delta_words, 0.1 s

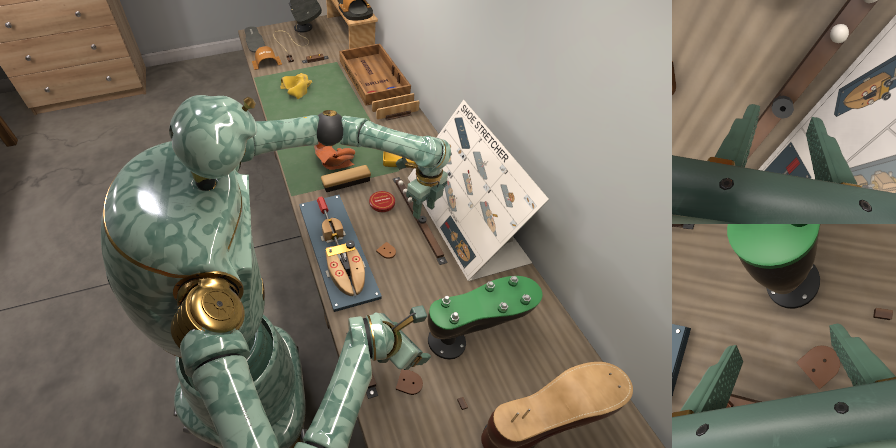R 116 895 441, 45 82 36, 63 0 -78, 84. L 210 949 876, 1 100 0, 78 -1 63, 46. Base. Camera 1015, -3 75 66, 100 4 0

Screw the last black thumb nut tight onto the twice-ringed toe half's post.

R right 0 L down 3 tipaway 0
